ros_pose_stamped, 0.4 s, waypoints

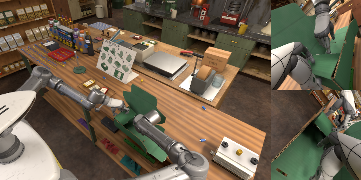R 629 -37 36, 22 -7 -97, 4 100 -6, 70, tips 9 -6 133, 20 113 134, 6 47 80, -11 43 72. L 615 118 70, 18 -21 -96, -63 72 -28, 30, tips 14 -18 122, 17 -82 123, 7 -47 80, -11 -44 72. Base. Camera 101 -423 935, 58 48 -65, 64 -77 0
right_pose: {position: {x: 0.6295, y: -0.0368, z: 0.0360}, orientation: {x: 0.017, y: 0.993, z: -0.033, w: 0.113}}
right_gripper: {position: 0.0701}
right_thumb: {thumb_x: 0.0093, thumb_y: -0.0063, thumb_z: 0.1331}
right_index: {index_x: 0.0201, index_y: 0.1126, index_z: 0.1344}
right_middle: {middle_x: 0.0062, middle_y: 0.0473, middle_z: 0.0801}
right_ring: {ring_x: -0.0106, ring_y: 0.0434, ring_z: 0.0718}
left_pose: {position: {x: 0.6146, y: 0.1175, z: 0.0704}, orientation: {x: -0.348, y: 0.927, z: -0.131, w: 0.049}}
left_gripper: {position: 0.0302}
left_thumb: {thumb_x: 0.0143, thumb_y: -0.0180, thumb_z: 0.1222}
left_index: {index_x: 0.0166, index_y: -0.0817, index_z: 0.1228}
left_middle: {middle_x: 0.0066, middle_y: -0.0472, middle_z: 0.0803}
left_ring: {ring_x: -0.0108, ring_y: -0.0435, ring_z: 0.0715}
base: {forward: 0.0000, left: 0.0000, turn_left: 0.000}

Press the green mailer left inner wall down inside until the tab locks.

right_pose: {position: {x: 0.6022, y: -0.0167, z: 0.0969}, orientation: {x: 0.014, y: 0.993, z: -0.041, w: 0.114}}
right_gripper: {position: 0.0741}
right_thumb: {thumb_x: 0.0088, thumb_y: -0.0095, thumb_z: 0.1331}
right_index: {index_x: 0.0171, index_y: 0.1132, index_z: 0.1339}
right_middle: {middle_x: 0.0062, middle_y: 0.0473, middle_z: 0.0800}
right_ring: {ring_x: -0.0109, ring_y: 0.0434, ring_z: 0.0721}
left_pose: {position: {x: 0.6139, y: 0.1172, z: 0.0703}, orientation: {x: -0.349, y: 0.927, z: -0.132, w: 0.050}}
left_gripper: {position: 0.0300}
left_thumb: {thumb_x: 0.0145, thumb_y: -0.0191, thumb_z: 0.1222}
left_index: {index_x: 0.0165, index_y: -0.0826, index_z: 0.1237}
left_middle: {middle_x: 0.0066, middle_y: -0.0472, middle_z: 0.0804}
left_ring: {ring_x: -0.0108, ring_y: -0.0435, ring_z: 0.0716}
base: {forward: -0.0001, left: -0.0001, turn_left: 0.000}
